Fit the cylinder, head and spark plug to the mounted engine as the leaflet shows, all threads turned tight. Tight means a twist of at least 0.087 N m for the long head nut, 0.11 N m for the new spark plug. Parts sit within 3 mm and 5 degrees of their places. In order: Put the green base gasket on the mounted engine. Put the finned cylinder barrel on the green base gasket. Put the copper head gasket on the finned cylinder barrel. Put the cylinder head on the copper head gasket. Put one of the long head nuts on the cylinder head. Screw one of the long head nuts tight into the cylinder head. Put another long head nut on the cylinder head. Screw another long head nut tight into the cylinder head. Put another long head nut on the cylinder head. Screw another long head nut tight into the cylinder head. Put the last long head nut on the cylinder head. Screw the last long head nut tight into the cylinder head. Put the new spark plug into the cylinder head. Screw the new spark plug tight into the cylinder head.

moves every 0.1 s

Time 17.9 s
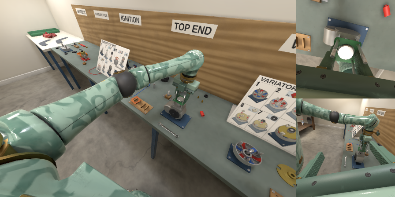C545 R581551268423512563556464575110e605597187 L544601350500600500576501435045e479553321

L500507499
L500509499
L500510500
L499509500
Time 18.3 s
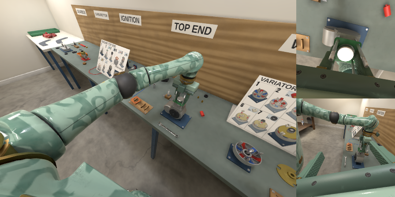C545 R581551268423512563556464575110e605597188 L544602350500600500576500435045e479554320

L499507499
hold
hold
L499499500500500500515
